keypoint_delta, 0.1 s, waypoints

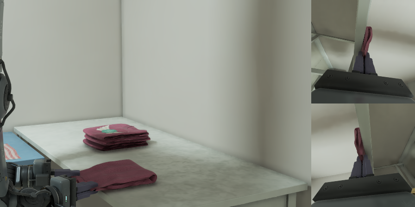R -178 428 1292, 67 3 75, -3 100 -1, 7. L -239 429 1403, 98 4 18, 3 -100 2, 7. Base. Camera 437, 0 15 99, 100 0 0

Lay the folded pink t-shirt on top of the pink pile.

R501457500499504501500495501 L500457499500505501500496502 B499500500
